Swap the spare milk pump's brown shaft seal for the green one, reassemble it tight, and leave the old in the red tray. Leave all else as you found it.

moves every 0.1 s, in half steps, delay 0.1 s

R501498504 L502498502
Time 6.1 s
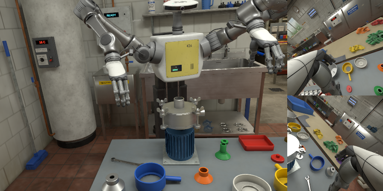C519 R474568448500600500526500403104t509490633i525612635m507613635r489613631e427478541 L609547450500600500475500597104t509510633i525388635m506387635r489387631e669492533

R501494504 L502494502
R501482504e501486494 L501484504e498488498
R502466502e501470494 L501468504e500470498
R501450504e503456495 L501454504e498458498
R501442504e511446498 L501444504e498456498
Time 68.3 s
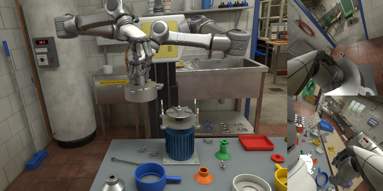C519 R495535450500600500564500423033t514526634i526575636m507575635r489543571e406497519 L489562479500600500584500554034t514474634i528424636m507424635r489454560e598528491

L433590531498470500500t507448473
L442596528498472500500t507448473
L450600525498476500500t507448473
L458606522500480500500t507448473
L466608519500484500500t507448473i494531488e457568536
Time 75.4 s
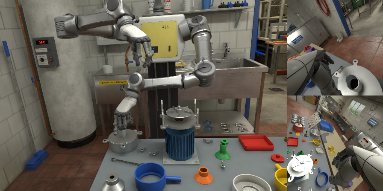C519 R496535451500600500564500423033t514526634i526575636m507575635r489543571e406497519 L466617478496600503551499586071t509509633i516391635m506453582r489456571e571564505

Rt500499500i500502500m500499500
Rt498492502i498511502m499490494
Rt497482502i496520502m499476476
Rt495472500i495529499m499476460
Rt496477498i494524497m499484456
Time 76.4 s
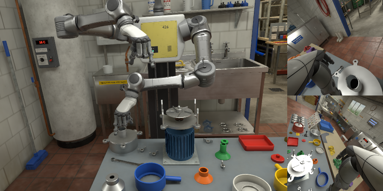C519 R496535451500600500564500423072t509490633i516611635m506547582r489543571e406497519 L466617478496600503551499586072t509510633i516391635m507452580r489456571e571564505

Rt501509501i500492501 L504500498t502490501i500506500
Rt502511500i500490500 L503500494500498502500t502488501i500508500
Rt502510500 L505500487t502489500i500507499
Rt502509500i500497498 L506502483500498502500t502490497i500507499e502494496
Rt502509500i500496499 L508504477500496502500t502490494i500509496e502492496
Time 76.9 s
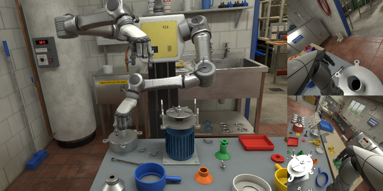C519 R496535451500600500564500423053t511504634i516598636m507547580r489543571e406497519 L467617476495600503550500587052t511495634i516401636m507452580r489456571e571564506

Rt502510500i500493500 L507508473500496504500t503490491i500510493
Rt502510500i500490500 L509510469502494504500t503490491i500510491
Rt502510500i500490500 L509512465502494504500t502490494i500509492
Rt502509500i500489500 L508514461503494506500t502491497i501509495
Rt501508500i499489500 L508516461501494506500i501510498
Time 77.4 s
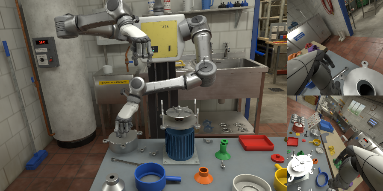C519 R496535451500600500564500423032t513519634i517586635m507547580r489543571e406497519 L468620467493600505546499589027t515479623i517418625m507452580r489456571e572564505

Rt501507500i500489500 L511518463501492506500i501506500
Rt501507500i500495500 L511520465501492506500t500498500i500505500
Rt500501500i500495500 L511522467503492506500t500497500i500504500
Rt501502500i500496500 L509524469503494506500
Rt500504499i501493499 L507526473500494504500t501496500e490504503
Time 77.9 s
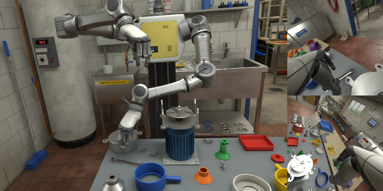C519 R496535451500600500564500423017t515527634i516574636m507547580r489543571e406497519 L470626458488599506541499591017t516473622i518428624m507453580r489456571e571565507

Rt502522494i503478493m500500497r500500498 L508526477500494504500t500492498i501509497m500500499r500500499
Rt500501500i499500500m499500500r500501500 L506524483t500499500i500501500m499500500r499500500
Rt500507498i501494498m500500499r500500499 L505522487500498502500t500500501r500500501
Rt498490503i498512503m500500502r500500501 L503520492498498502500m500500501r500500501
L504516496
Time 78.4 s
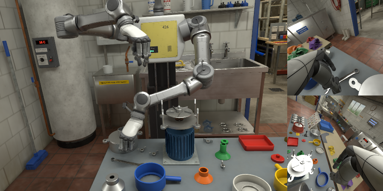C519 R496535451500600500564500423002t516537632i518563633m507547579r489544570e406497519 L471633452485599507538499593012t516469622i518430624m506453580r489456572e569567508

Rm500500501 L504512500i500499500
L504508500
L502506502
hold
L502500502
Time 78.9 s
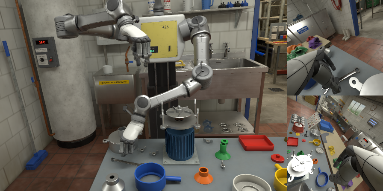C519 R496535451500600500564500423013t515530634i516571635m507547581r489544571e406497519 L471636452485599506537500593013t516470623i518429624m507453580r489456572e568569509

L502500502
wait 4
L502496502
hold
L500496502
hold
hold
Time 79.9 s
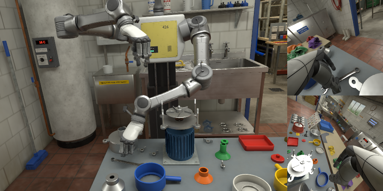C519 R496535451500600500564500423013t515530634i516571635m507547581r489544571e406497519 L471636452485599506537500593013t516470623i518429624m507453580r489456572e568569509

hold
L502502502
L502510502
L502524500502502502500
L500536500
L500540502
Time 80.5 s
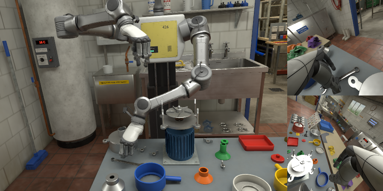C519 R496535451500600500564500423013t515530634i516571635m507547581r489544571e406497519 L471639451484599507538500593013t516470623i518429624m507453580r489456572e567570510

L502540502
L502536504e479506512
L504530502
L504518502
L502512502
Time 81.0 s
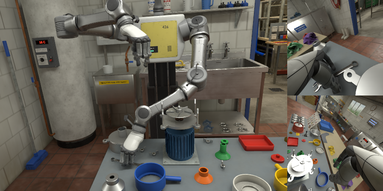C519 R496535451500600500564500423013t515530634i516571635m507547581r489544571e406497519 L470649451484598507538499592012t516470623i518429624m507453580r489456572e563572514

hold
hold
hold
Lt500497501i500502501
L502508504t501496501i500504501
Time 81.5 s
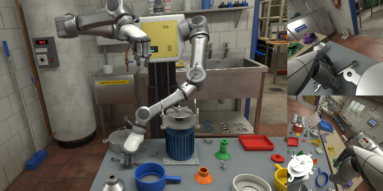C519 R496535451500600500564500423013t515530634i516571635m507547581r489544571e406497519 L470649451484598507538500593013t516470622i518429623m507453580r489456572e562572514

L502506504
Lt500496501i500504501
L504506504500500500500t501496501i501504501
Lt501496501
Lt500495500i500504500
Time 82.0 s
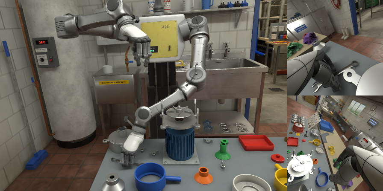C519 R496535451500600500564500423013t515530634i516571635m507547581r489544571e406497519 L470649451484598507538500592005t517465622i519435623m507453580r489456572e562573514

Lt501495500i500504500
Lt500499500i499500500
Lt500497499i500502499m500500499r500500498
Lt500496499i500503499m500500496r500500497
L502502502t500496499r500500497
L502498502t500496499m500500497r500500497
L502490502t500496499m500500497r500500497
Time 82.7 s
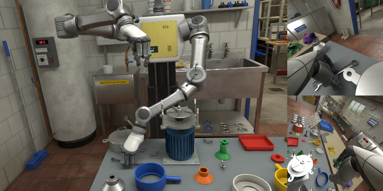C519 R496535451500600500564500423013t515530634i516571635m507547581r489544571e406497519 L470649451484598507538500592001t518462621i519438623m507453577r489456569e562573514

L502480504
L502458502t500496500i501503499m500500497r500499498
L502434502t500496499i501504498r500499498
L502410502t500496499i501505498m500500497r500499497e527464465
L502396504t500495498i501506497m500500497r500499497e528456461
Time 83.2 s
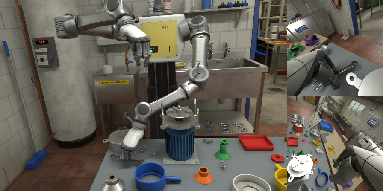C519 R496535451500600500564500423013t515530634i516571635m507547581r489544571e406497519 L470642451484598507538500593000t518461622i519438623m507452573r489456565e566571511

L504386502500502500500t500494498i501507497m500500497r500499497e526450459
L508384501500504500500t500494498m500499497e526448461
L516386504502512500500t500494498r500499498e536442460
L529388505502520500500t500494498e549438461
L547394506502532500500t500494498e567430461
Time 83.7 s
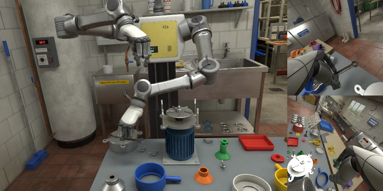C519 R496535451500600500564500423013t515530634i516571635m507547581r489544571e406497519 L472614451484598507541500591000t518461622i519438623m507452569r489454561e575559502

L561400508500542500500t500494498e579422464
L571408509500548500500t500494498
L577414511502552500500t500494498
L584418512502556500500t500494498m500500499
L586420512502558500500t499494498
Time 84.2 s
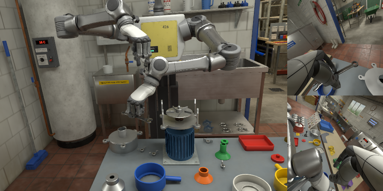C519 R496535451500600500564500423013t515530634i516571635m507547581r489544571e406497519 L487591453488599511570501571000t518461622i519438623m507451568r489454560e596540494

R505504506494492505500 L590426512502560500500t499494498
R507510507489480511500 L594430513502560500500t499494498
R509520511484464518500 L596434515502560500500t499494497
R511526515478452524500 L596436515502560500500t499494497
R512534519472444527500 L598442515502560500500t499494498
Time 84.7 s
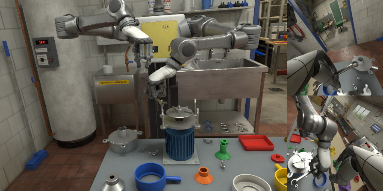C519 R497538451494600493574500433013t515530634i516571635m507547581r489544571e406498519 L510573457495599516596500528000t518461622i519438623m507451567r489454560e615520495

R512536519471440529500 L600450517502558500500t499494498
R510536519471438529500 L602462516504550500500t499494498
R510536519473440529500 L598476515504542500500t499494498
R508538519473440529500 L578488513502530498500t499494498i501507496
R508538519471440529500e500504500 L551496509502518498500t499494498
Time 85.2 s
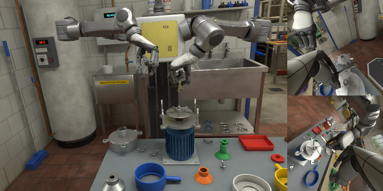C519 R499547454481590461597511477013t515530634i516571635m507547581r489544571e406501518 L535562460502599517598501482000t518461622i519438623m507451567r489454560e626516499

R506536520471440529500 L525500506t499494498
R504536520471440529500 Lt499494498
R504536518471440529500 L500498502t499494498
R506536520471440529500 L498498502500502500500t499494498
R514530525466440527500 Lt499494498
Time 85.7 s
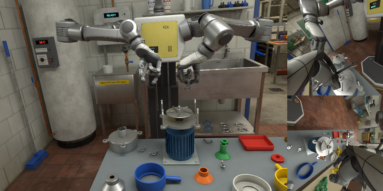C519 R501556457489571431590536523013t515530634i516571635m507547581r489544571e405502519 L542562461504598517597500474000t518461622i519438623m507451567r489454560e629516501

R523522532462442524500 L500498502500500500500t499494498
R532516539460444518500 Lt499494498
R536512541457444516500 Lt499494498
R538510541457444514500 Lt499494498
R536508537459448514500 Lt499494498
